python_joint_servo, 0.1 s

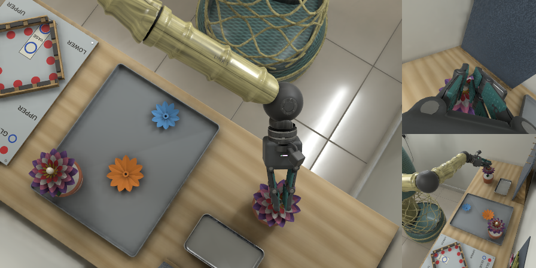R joints 111 14 67 105 -142 -57 -82, 825 195 200, 81 31 -50, 35 -94 -1, 13. Torso joints 565. Camera 985 50 1382, -20 -6 -98, -32 95 0
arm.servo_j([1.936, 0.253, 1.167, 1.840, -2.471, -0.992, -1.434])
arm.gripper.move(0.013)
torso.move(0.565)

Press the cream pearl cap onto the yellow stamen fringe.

arm.servo_j([1.937, 0.253, 1.168, 1.840, -2.469, -0.992, -1.435])
arm.gripper.move(0.028)
